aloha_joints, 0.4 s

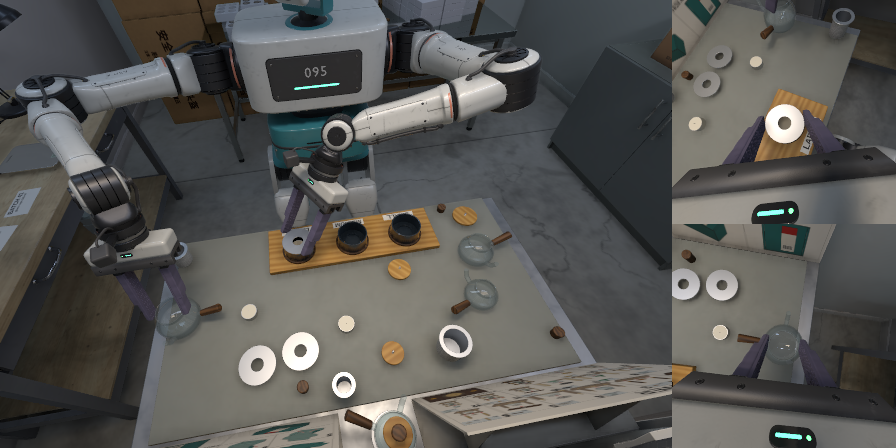R joints 104 65 -104 103 -96 71 37, 534 -349 84, 34 1 -94, 3 -100 0, 56. L joints 103 17 -105 117 -110 52 51, 399 -91 72, 28 -45 -85, -85 -53 0, 71. Torso joints 227. Base. Camera 815 -30 648, -61 5 -79, 13 99 -4
[1.790, 0.304, -1.827, 2.049, -1.912, 0.910, 0.895, 0.55, 1.821, 1.141, -1.821, 1.796, -1.683, 1.243, 0.650, 0.44, 0.227, 0.000, 0.000, 0.000]

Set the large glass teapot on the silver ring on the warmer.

[1.788, 0.302, -1.829, 2.050, -1.919, 0.911, 0.899, 0.64, 1.821, 1.140, -1.821, 1.796, -1.683, 1.243, 0.650, 0.40, 0.227, 0.000, 0.000, 0.000]
